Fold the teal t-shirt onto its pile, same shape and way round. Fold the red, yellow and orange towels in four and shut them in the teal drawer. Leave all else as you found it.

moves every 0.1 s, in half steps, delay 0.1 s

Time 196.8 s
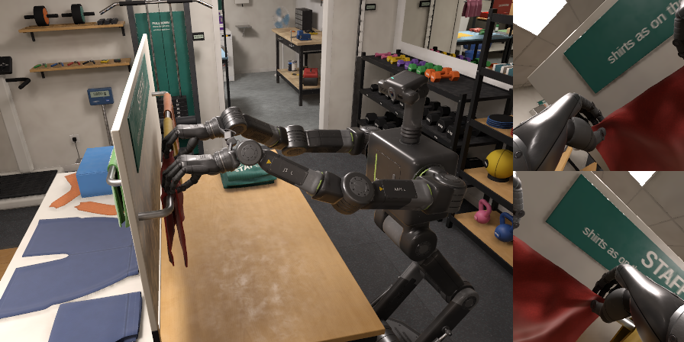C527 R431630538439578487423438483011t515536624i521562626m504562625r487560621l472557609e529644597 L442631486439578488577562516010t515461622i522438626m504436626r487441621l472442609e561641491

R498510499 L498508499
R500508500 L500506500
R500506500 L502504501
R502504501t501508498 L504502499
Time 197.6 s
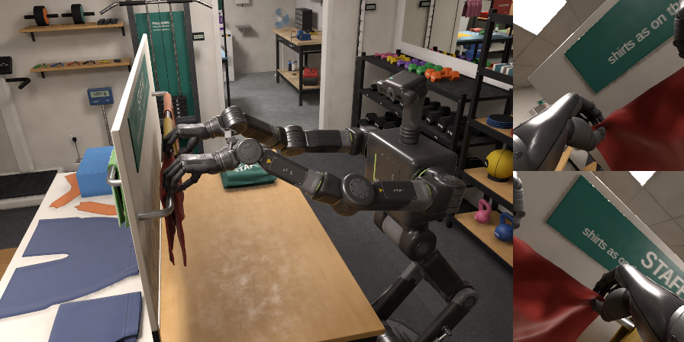C527 R431630538440579487423438483007t515539623i521560625m504561625r487560621l472557609e529644597 L442630486440579488577562516008t515460622i522438625m504437626r487442621l472442609e561641489

R505498504i500494498 L508496502
R508496502t501507497i500494498 L508496502
R508494502 L508494502t501495498
R508492502r500499500 L508494502
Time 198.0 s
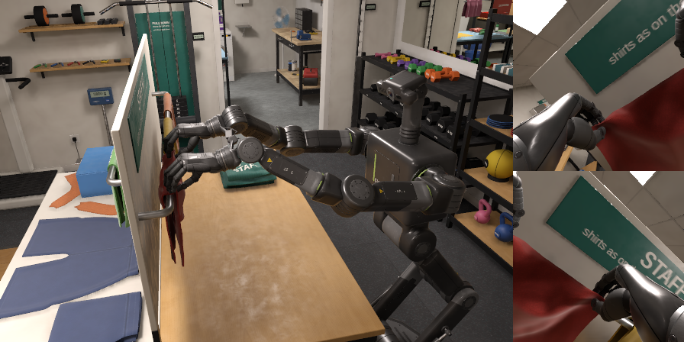C527 R432629538440579488423439483006t515539623i521558625m504560625r487559621l472556609e529645598 L443630486440579487577561516006t515460623i522439625m504438625r487442621l472442609e561641488

R508492502t501507498 L510492503
R508492502
R508492502 L508492501
R508492502r500499500 L508492501
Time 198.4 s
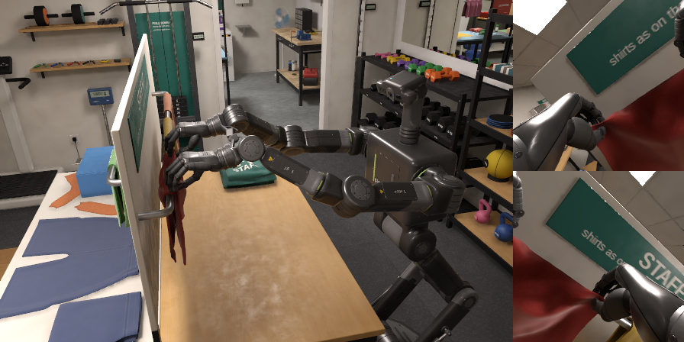C527 R433628538440579488423439483005t515539623i521558625m504559625r487558621l472556609e529644598 L444629486440579488577561516005t515460622i521440625m504439625r487442621l472442609e562641488

R508494502 L508492502
R508494502 L508492502m500502499
R506494502
Rr500499500
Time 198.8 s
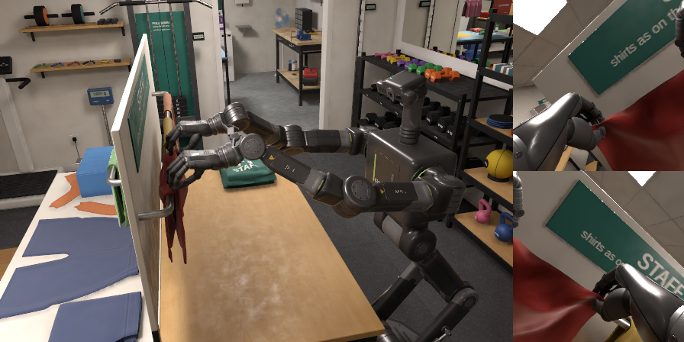C527 R433627539440579487423439483005t515539623i521558625m504559625r487557621l472556609e528644599 L445627486440579488577561516005t515460622i521440625m504439625r487442621l472442609e562641487

hold
hold
hold
Rr500499500
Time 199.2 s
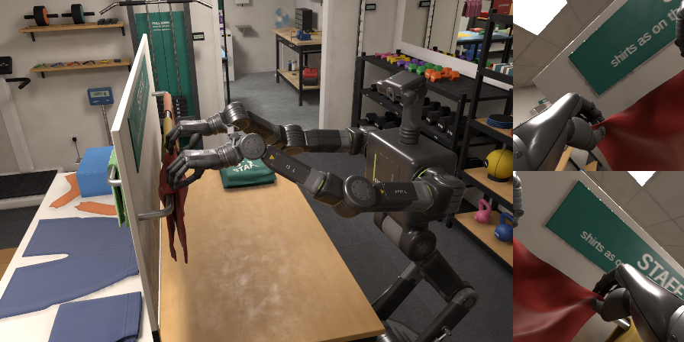C527 R433627538440579487423439483005t515539623i521558625m504559625r487557621l472556609e529644599 L445627486440579488577561516005t515460622i521440625m504440625r487442621l472442609e562641487

hold
hold
Rr500499500
hold
hold
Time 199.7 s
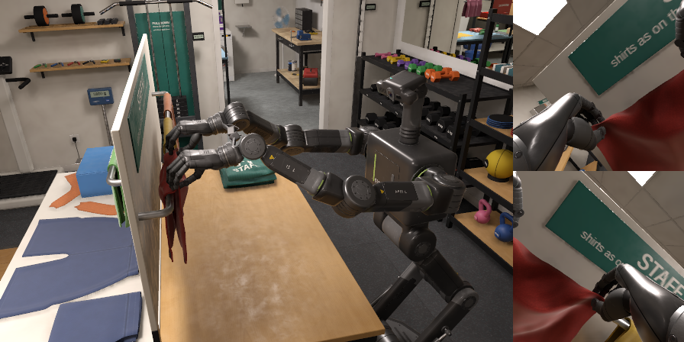C527 R433627538440579487423439483005t515539623i521558625m504559625r487556621l472556609e529644599 L445627486440579488577561516005t515460622i521440625m504440625r487442621l472442609e562641487

Rr500499500
hold
Rt501507497i500494498m500497499 Lt501494498i499506498
Rt502517493i499489496m500495498r501498499 Lt502484494i499511496m500505498r500501500
Rt504527486i499483493m500492497r501496498 Lt504474487i499517493m501508496r500503499
Rt504528486i499483493m500492497 Lt504473486i499518493
Rt504528486i499483493l500499500 Lr501503499l500501500
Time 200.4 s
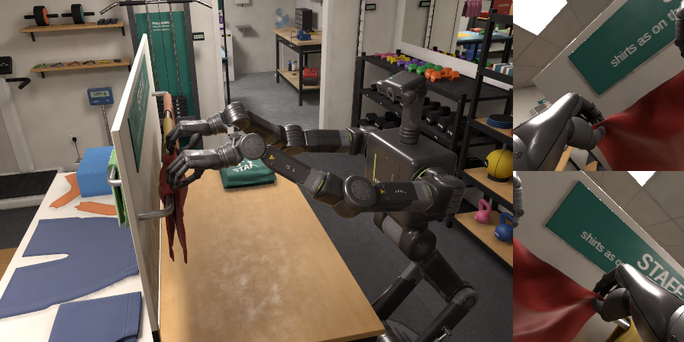C527 R433627538440579487423439483003t515540623i520558625m504558624r488553621l472556609e529644599 L445627486440579488577561516003t515458622i521440625m504440625r487443621l472442609e562641487

Ri499482493m500492497 Lm500508497
Rt504528486
Rt505529485i500481492m501491496l500499500 Li498519493m500509497r500501500
Ri500481492l500498500 Lt504474486l501501500
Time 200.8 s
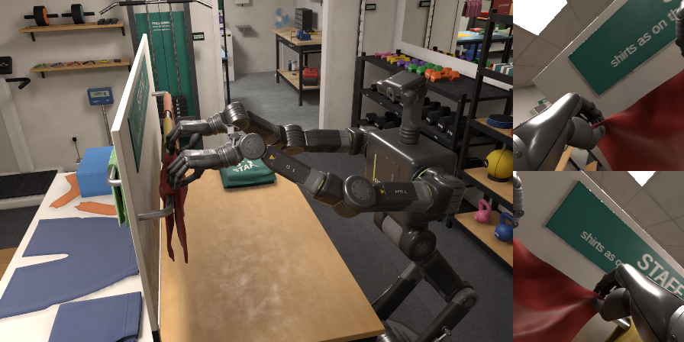C527 R434627538440579487423439483002t514541623i520558625m503557625r488551620l472555609e529644599 L445627486440579488577561516003t516458622i522440625m504440625r488445620l472443609e562641487

Lt504473486i499520492
Lm500509496r500501500l500501500
Lt504472486i499520492l500501500
hold
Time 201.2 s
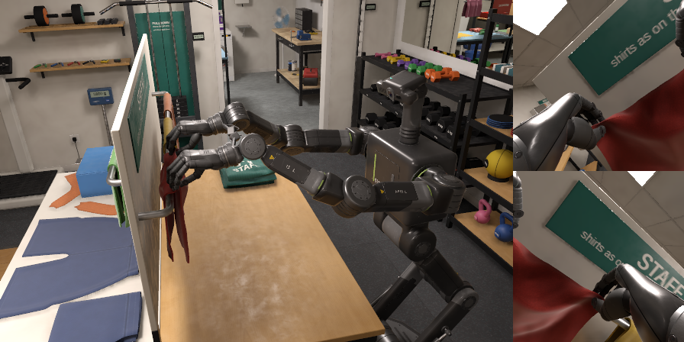C527 R433627538440579487423439483002t515541623i521558625m504557625r488551620l472553609e529644599 L445627486440579488577561516002t516458622i523441626m504441625r488445620l473444609e562641487

Lr500502500l500501500
Lm501510496
Ri499480492
Li497521491r500502499
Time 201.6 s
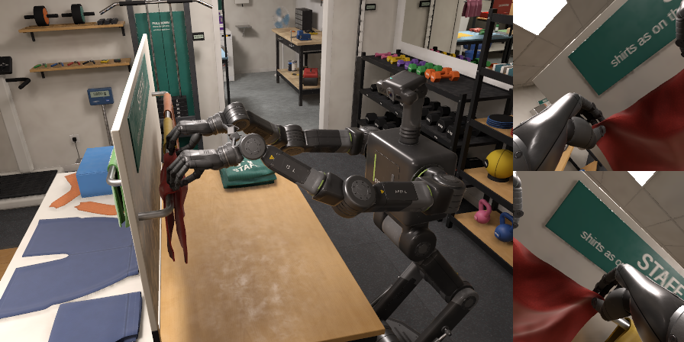C527 R433627538440579487423439483002t515541623i521558625m504557625r488551620l472553609e529644599 L445627486440579488577561516002t516457622i522440626m504441625r488446621l472445609e562641487

Rm500491496 Lr500502499
Lt504472485
Rt504530484m500490496
hold
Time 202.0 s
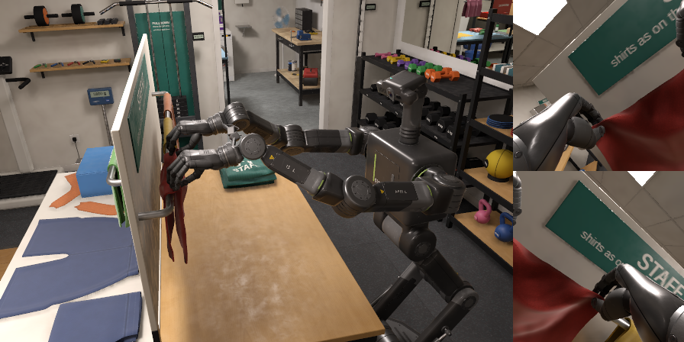C527 R433627538440579487423439483002t515540623i521557626m504557624r488551620l472553609e529644599 L445627486440579488577561516002t514457622i518440626m505441625r488447620l472445609e562641487

R506494502 L508494502
R511488506 L512488502
R517480507l501499500 L518480502
R522476509e498490512 L524474504
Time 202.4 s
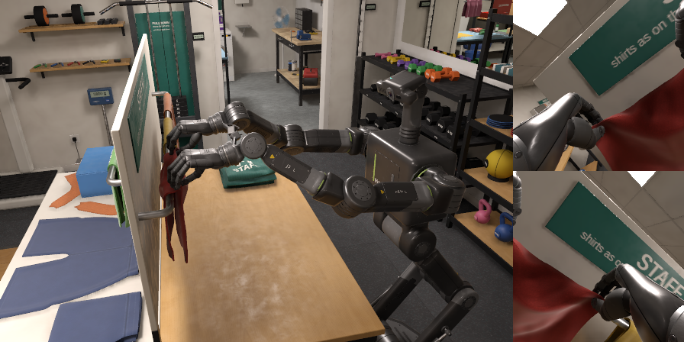C527 R434626539440579487423439483002t515540623i521557626m504556625r488551620l472553609e528644599 L445627486440579488577561516002t514457622i518440626m504441625r488447620l472445609e562641486

R526474510i499480491 L527474502
R527474513 L531474502
R530476512 L532476504
R534478511t505531484i494483492 L534478505e514496475
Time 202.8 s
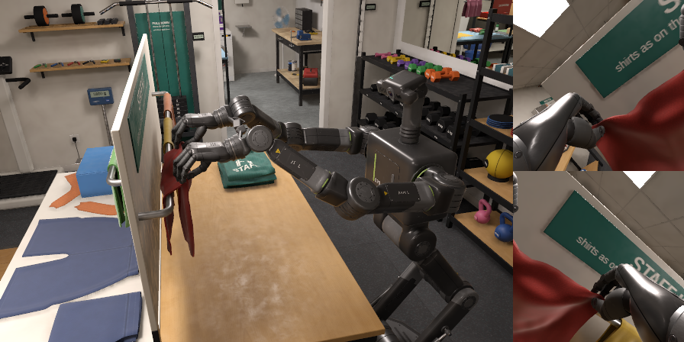C527 R439622540440579487423439483000t515541623i525555625m504557625r488551620l473552609e528643602 L450622486440579487577561516002t514457622i518440626m504441625r488447620l472445609e564640483

R536482512 L538482506e512502475
R539484510 L541484505e510504476
R539484510t509530485i502481492 L540486507e512506476
R539488510 L540486507
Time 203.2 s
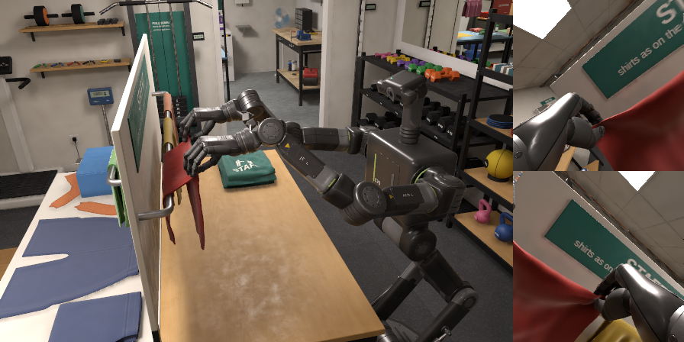C527 R445618543440579487423438483000t509541622i517556625m502557625r488551620l473552609e527644606 L457618487440579487577562516002t514457622i518440626m504441625r488447620l472445609e566641477

R539488510 L540488507
R536492512m502489496 L537494508
R533494509 L532494506
R529496507m502489495l500499500 L527496507
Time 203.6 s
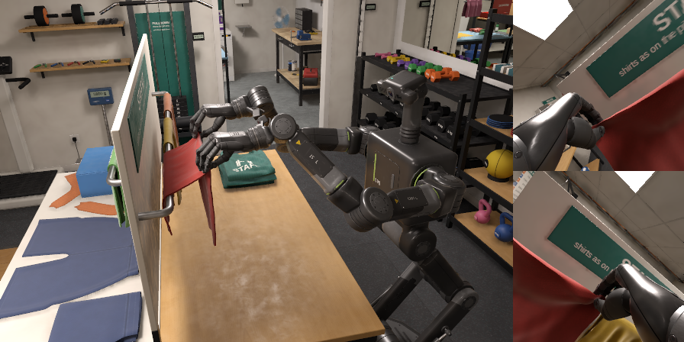C527 R453616545440579487423438483000t510542622i518556625m503557625r488551620l473552609e526645609 L465616488440579487577562516002t514457622i518440626m504441625r488447620l472445609e569642472

R521496507i502480491 L522496505
L514498502
hold
Rt508531484
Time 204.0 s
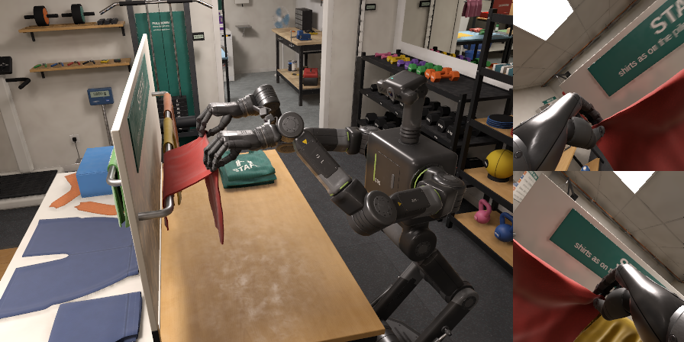C527 R457616545440579487423439483000t511541623i520556625m503557625r488551620l473551609e526646610 L469616489440579487577561516002t514457622i518440626m504441625r488447620l472445609e570643470

R504498501 L501496503
hold
hold
hold
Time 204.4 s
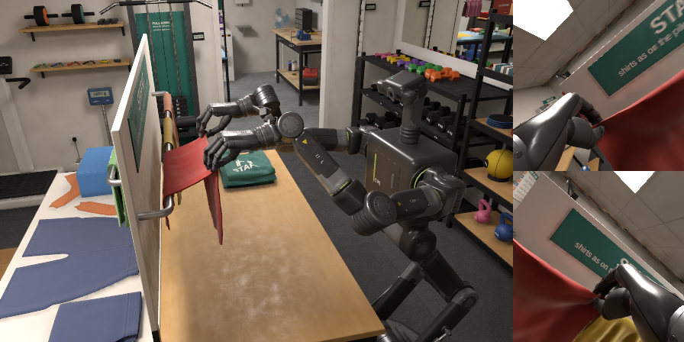C527 R457616545440579487423439483000t511542623i520556625m504557626r488551620l473551609e526646610 L469616489440579488577561516002t514457622i518440626m504441625r488447620l472445609e570643470

hold
L501496503
hold
hold
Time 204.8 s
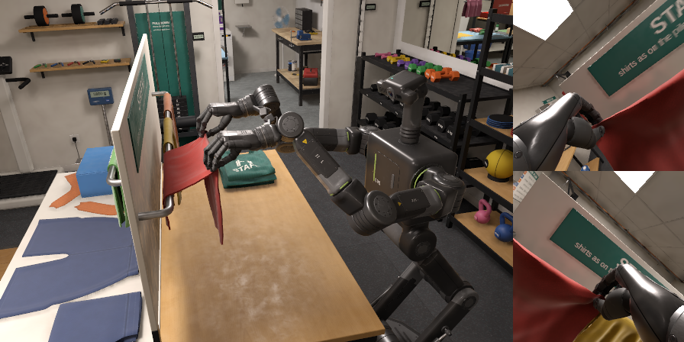C527 R457616545440579487423439483000t511542623i520556625m504557626r488551620l473551609e526646610 L469616489440579488577561516002t514457622i518440626m504441625r488447620l472445609e570643470

hold
hold
hold
hold
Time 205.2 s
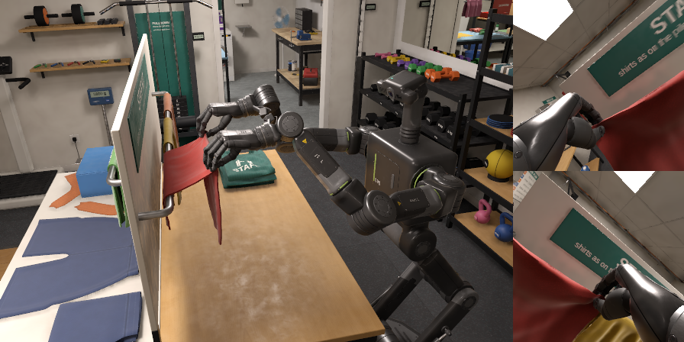C527 R457616545440579487423439483000t511542623i520556625m504557626r488551620l473551609e526646610 L469616489440579488577561516002t514457622i518440626m504441625r488447620l472445609e570643470

hold
hold
hold
hold
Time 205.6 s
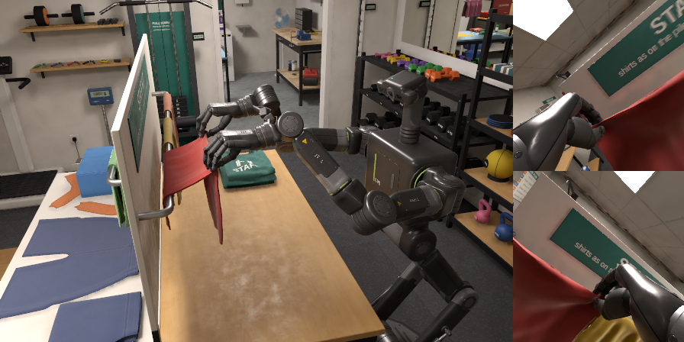C527 R457616545440579487423439483000t511542623i520556625m504557626r488551620l473551609e526646610 L469616489440579488577561516002t514457622i518440626m504441625r488447620l472445609e570643470

hold
hold
hold
hold
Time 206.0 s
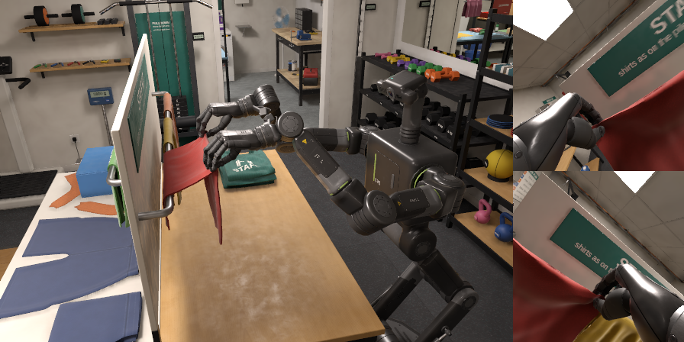C527 R457616545440579487423439483000t511542623i520556625m504557626r488551620l473551609e526646610 L469616489440579488577561516002t514457622i518440626m504441625r488447620l472445609e570643470

hold
hold
hold
hold
R513498504 L513498504
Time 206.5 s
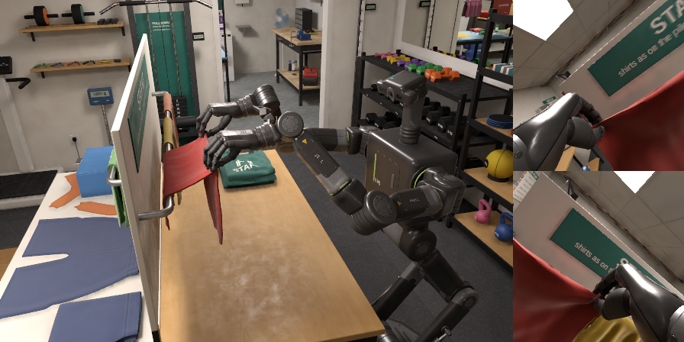C527 R457616545440579487423439483000t511542623i520556625m504557626r488551620l473551609e526646610 L469616489440579488577561516002t514457622i518440626m504441625r488447620l472445609e570643470

R525500508 L525500506
R532500510 L534500507
R535502509 L535502507
R537504510e498508514 L537504510
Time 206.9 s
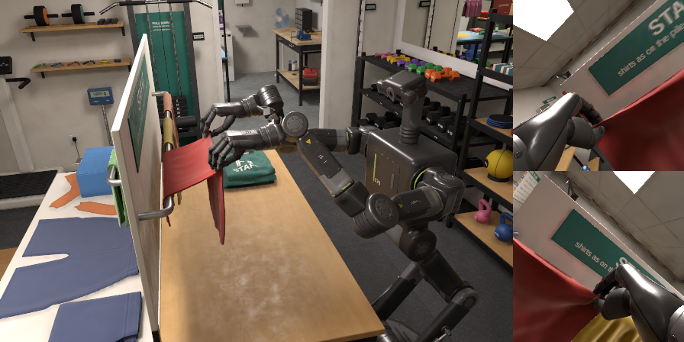C527 R461616546440579487423439483000t511542623i520556625m504557626r488551620l473551609e525648612 L473616490440579487577561516002t514457622i518440626m504441625r488447620l472445609e572645468

R538506512e497506516 L539506510e511508478
R540508513e498510514 L540508513
R540508513e498514512 L540508513
R541512515e498514514 L542512513
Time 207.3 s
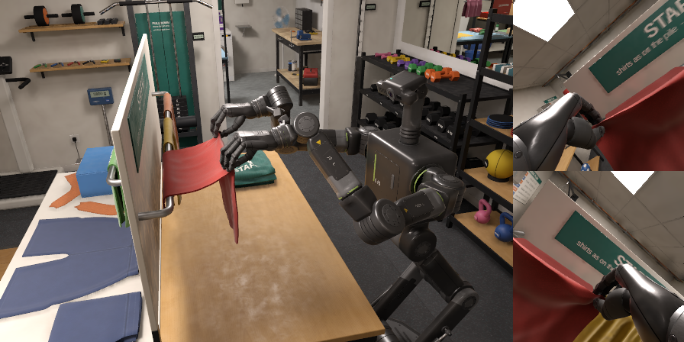C527 R468618548440579487423438483000t511542623i520556625m504557626r488551620l473551609e525650615 L480618492440579487577562516002t514457622i518440626m504441625r488447620l472445609e574646464

R543514516e498514518 L542514512
R544516514 L544516514
R541516515 L544514514
R541520515 L542522513
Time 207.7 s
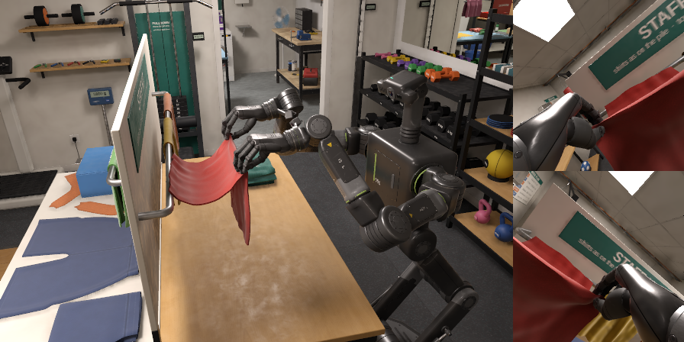C527 R477621551440579487423438483000t511542623i520556625m504557626r488551619l473551609e524653619 L489621494440579487577562516002t514457622i518440626m504441625r488447620l472445609e578649460

R541522515 L542522513
R541526517501502498500 L541526515501500498500
R541532517501502496500 L541532517
R541538517501500496500 L539538517501500496500
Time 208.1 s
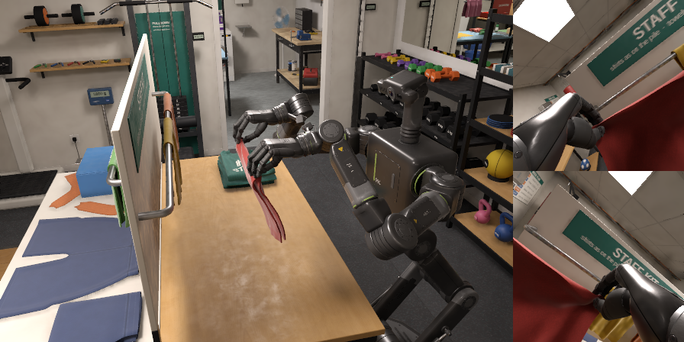C527 R485626554440579488423439484000t511542623i520556625m504557626r488551619l473551609e524657621 L498627497440579488577561516002t514457622i518440626m504441625r488447620l472445609e580653456

R541542517 L539542517
R536544518501500498500 L536542518
R532546517501500496500 L534544517501500498500
R528546517 L529546516499500496500
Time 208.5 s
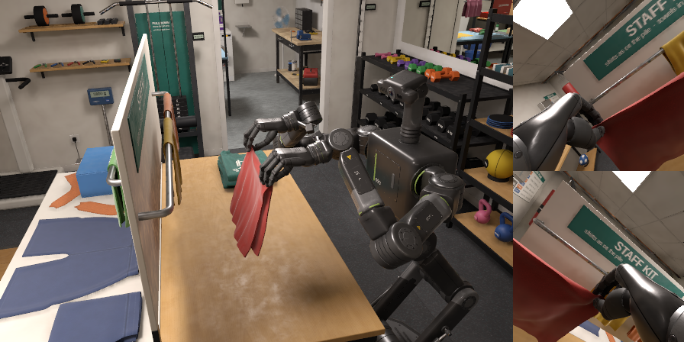C527 R493636558441580488422440484000t511542623i520555625m504557626r488551619l473551609e524664625 L505635501441580488578560516002t514457622i518440626m504441625r488447620l472445609e583658454

R524546516501500496500e504526520 L523546514500500494500e509518492
R520544515502500492500 L518544514502500492500e506516496
R517544514501500490500 L518544514502500492500e505516497
R515542511501500490500 L517542512501500492500
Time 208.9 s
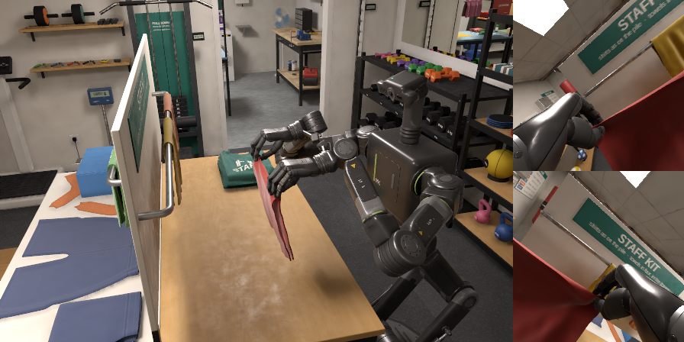C527 R498646561444582489420443483000t511542623i520555625m504557626r488551619l473551609e525670628 L510646504444582489580557517002t514458622i518440626m504441625r488447620l472445609e585663452

R515542511503500490500 L515544511501500490500
R515542511502500492500 L513542511501500490500
R513542511502500492500 L513542511502500492500
R511540510501500492500 L511540510502500492500
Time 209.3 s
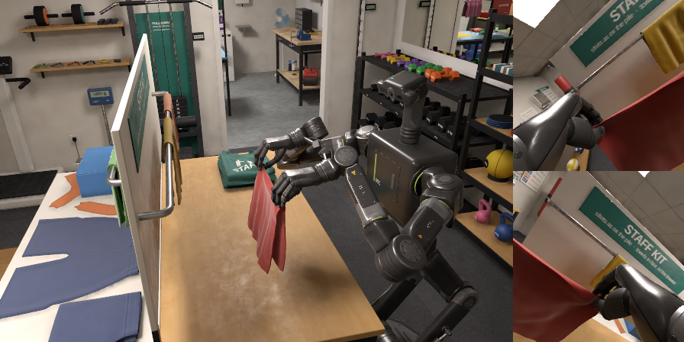C527 R501655563449585490416448482000t511541623i520555625m504557626r488551619l473551609e527676631 L513656506449586490584552517002t514458622i518440626m504441625r488447620l472445609e586667452

R510538509501500492500 L510538509501500492500
R508536509502500492500 L508536509501500492500
R506536508502500492500 L506536508501500492500
R504534508502500494500 L504532508502500494500
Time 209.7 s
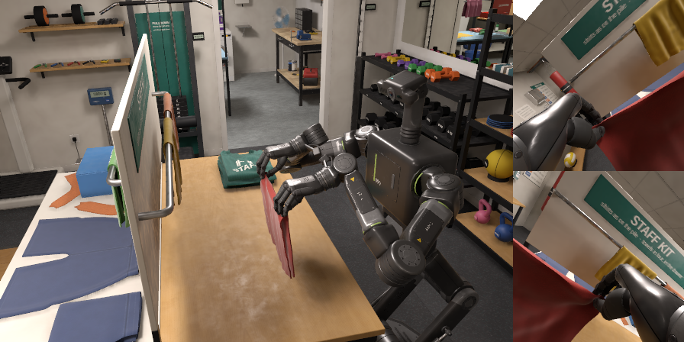C527 R503664565454588490414453482000t511541623i520555625m504557626r488551619l473551609e529681633 L515664508454588490587547518002t514458622i518440625m504441625r488447620l472445609e586671453

R504530508502500494500 L504530508501500496500
R503526505502500494500 L503528505501500496500
R503522505 L503522505501500496500
R503514503 L501514503l500501500
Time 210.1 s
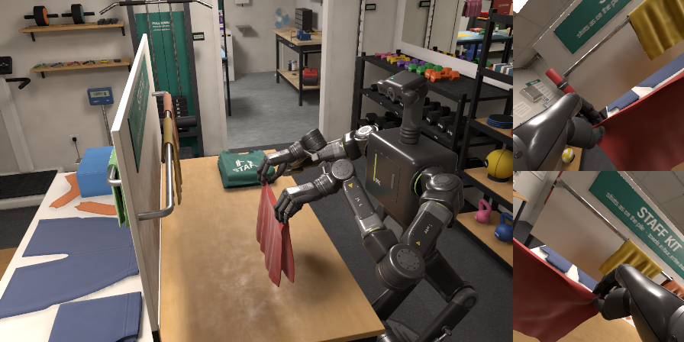C527 R504671566458590492412457481000t511541623i520555625m504557626r488551619l473551609e530686636 L516671509457590491588544518002t514458623i518440625m504442625r488447620l472445609e587674453

hold
hold
hold
hold
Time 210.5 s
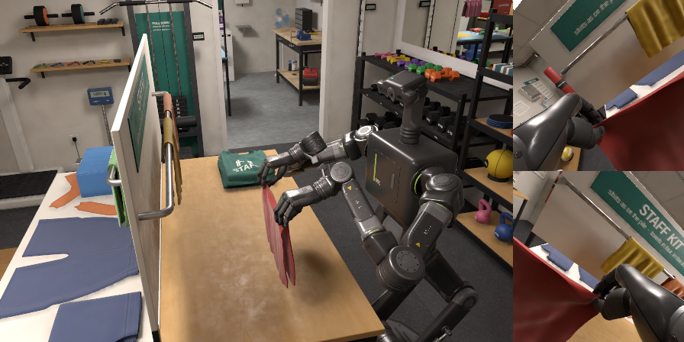C527 R504674566458591492411458481000t511541623i520555625m504557626r488551619l473551609e531687637 L516673509458591492589542518002t514458623i518440625m504442625r488448620l472446609e587675453

hold
L503498499
hold
hold
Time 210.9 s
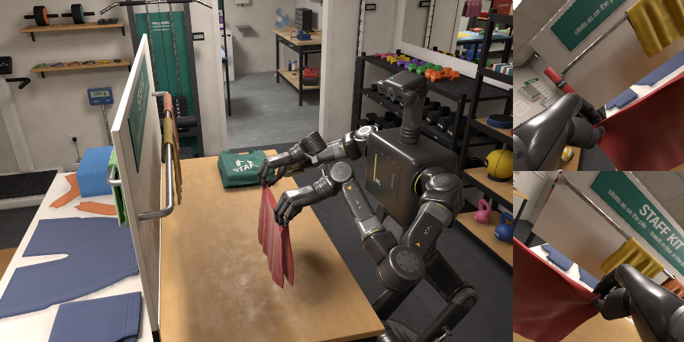C527 R504673566458591492411458481000t511541623i520555625m504557626r488551619l473551609e531687637 L516673509458591492589542519002t514458623i518440625m504442625r488448620l472446609e587675453

hold
hold
hold
hold
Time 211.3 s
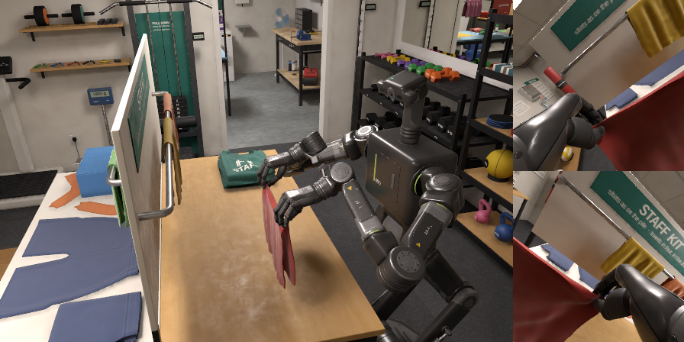C527 R504673566458591492411458481000t511541623i520555625m504557626r488551619l473551609e531687637 L516673509458591492589542518002t514458623i518440625m504442625r488448620l472446609e587675453

hold
E500503
E499519
E496545
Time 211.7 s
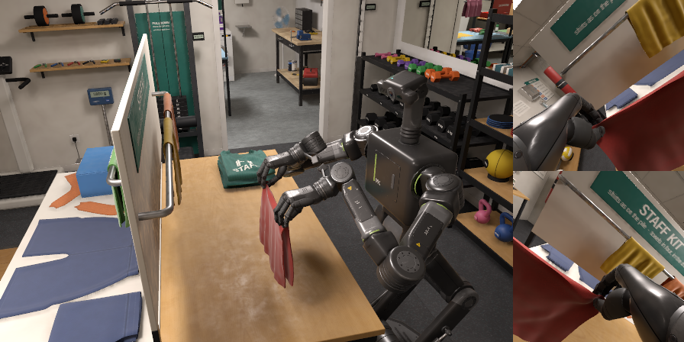C527 R504673566458591492411458481000t511541623i520555625m504557626r488551619l473551609e531687637 L516674509458591492589542519002t514458623i518440625m504442625r488448620l472446609e587675453

E494570
E493580
E494567
hold
